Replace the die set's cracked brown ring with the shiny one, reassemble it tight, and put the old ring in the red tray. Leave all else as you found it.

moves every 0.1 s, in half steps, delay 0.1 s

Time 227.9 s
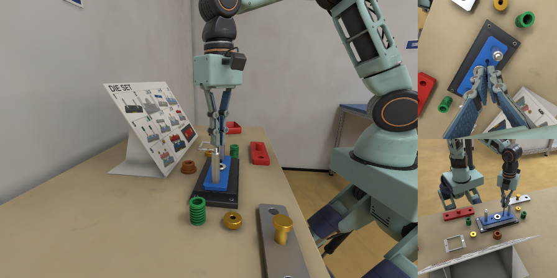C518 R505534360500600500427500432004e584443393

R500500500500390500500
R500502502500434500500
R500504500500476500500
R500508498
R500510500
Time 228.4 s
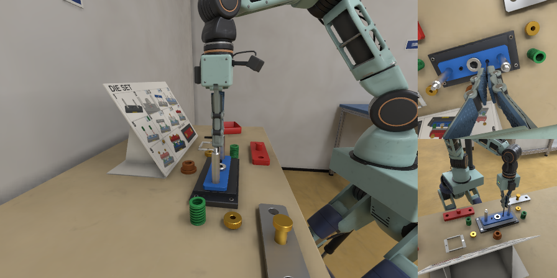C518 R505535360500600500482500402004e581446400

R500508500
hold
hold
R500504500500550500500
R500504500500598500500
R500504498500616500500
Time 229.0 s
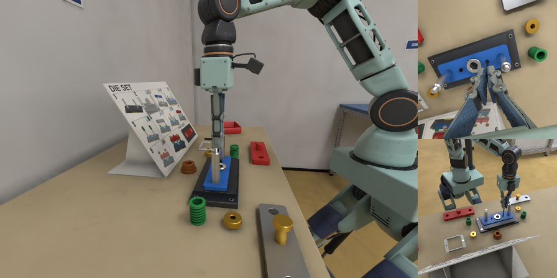C518 R505536360500600500469500405004e582445399

R500504500500618500500
R500504500500618500500
R500504500500618498500
R500504500500620498500e502496480
R500504500500618500500
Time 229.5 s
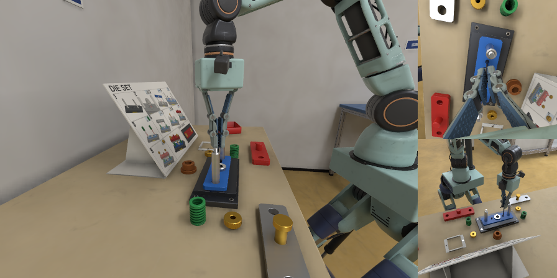C518 R505536360499600500404499473004e584442390

R500504500500618500500
R500504500500620498500
R500504500500618498500
R500504500500616500500
R502504500500620500500
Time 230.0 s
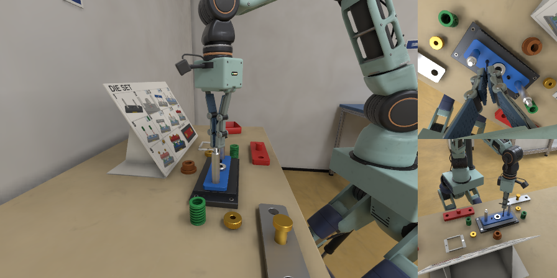C518 R505536360500600500441500581004e585441384

R500506500500618500500
R500506500498618500500
R500506500498618500500
R500506500500618500500e500500490
R500506500500618498500
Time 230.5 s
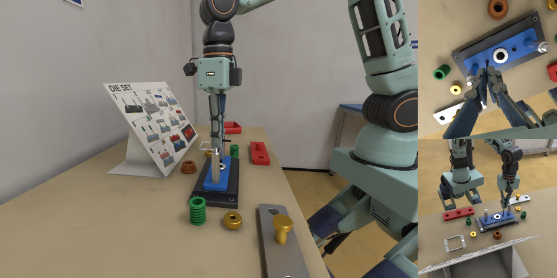C518 R505536360500600499546500589004e587440379

R500506500498618500500
R502506500500618500500
R502506498500618500500
R500506500500618498500
R500506500500618498500
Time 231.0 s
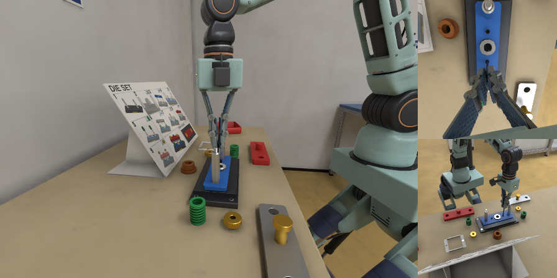C518 R505536360500600499600500499004e588439375

R500506500500612500500
R502506500500570500500
R500504500
R500498500
R500490500500494500500
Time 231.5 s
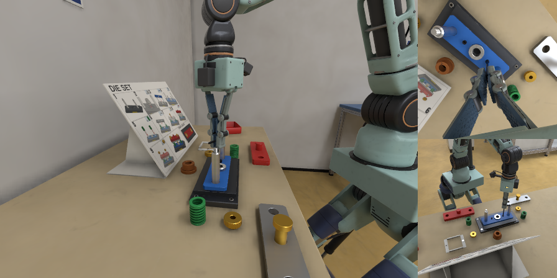C518 R505536360500600499573500432004e588439372

R500490500500454500500
R500494500500408500500
R500500500500388500500
R500500500500384500500e496502520
R500500500500384500500
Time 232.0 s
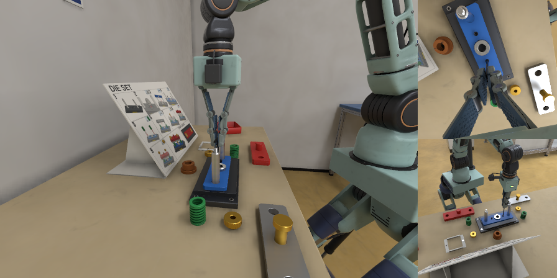C518 R505534360500600499598500482004e588439374

R500500500500384500500
R500500498500384500500
R500500500500382500500
R500500502500384500500
R500500500500384500500
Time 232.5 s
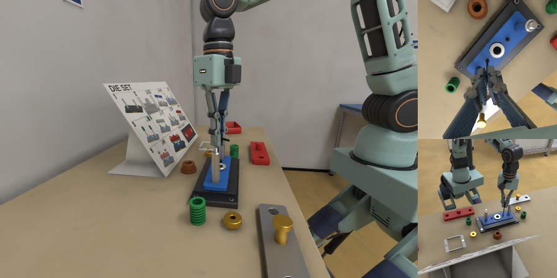C518 R505534360500600500560500580004e587440378

R500500498500384500500
R500500500502384500500
R500500500502384500500e495504523
R500500500500384500500
R500500502500384500500
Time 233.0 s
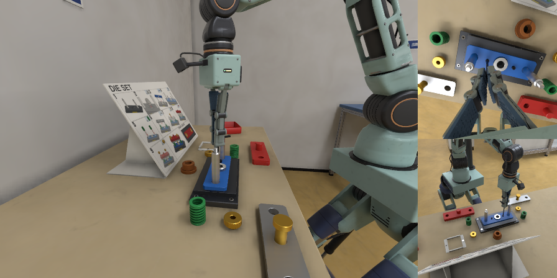C518 R505534360500600501456499590004e586440383

R500500500500384500500
R500500500500384500500
R500500500500384500500
R500500500500384500500
R500500500500382500500
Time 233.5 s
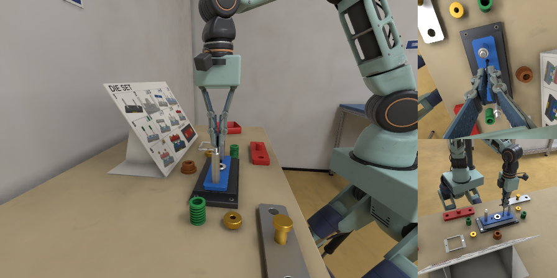C518 R505534360500600500400500502004e585441388

R500500500500382500500
R500500500500384500500e491512533
R500500500500386502500
R500502500500390502500
R500502500500432500500
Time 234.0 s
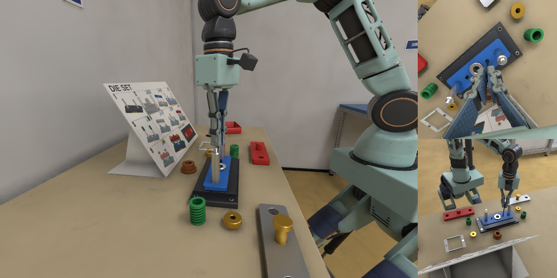C518 R505534360500600500453500412004e583444396

R500504500
R500508500500496500500
R500512500
hold
hold
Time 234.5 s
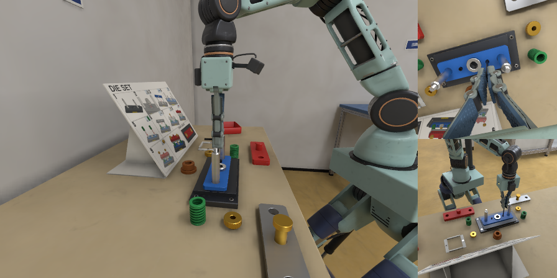C518 R505536360500600500482500402004e582445399

R500504498500546500500
R500504498500592500500
R500504498500610500500
R500504500500612500500
R500504500498612500500
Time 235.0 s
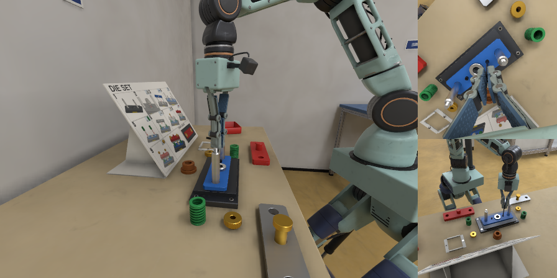C518 R505536360499600500435500424004e583443394

R500504500498612500500
R500504500500612498500e500496482
R500504498500610498500
R500504500500610500500
R500504500500610500500
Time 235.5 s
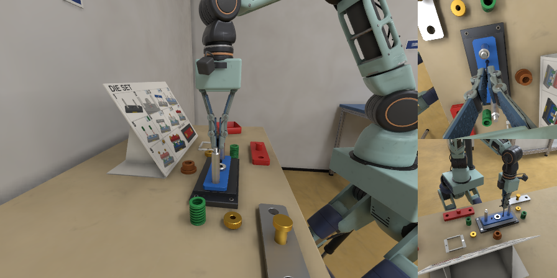C518 R505536360500600500402500518004e585441387

R500504500500612498500
R500504500498612498500
R500504500500610500500
R500506500500610500500
R500506500500610500500
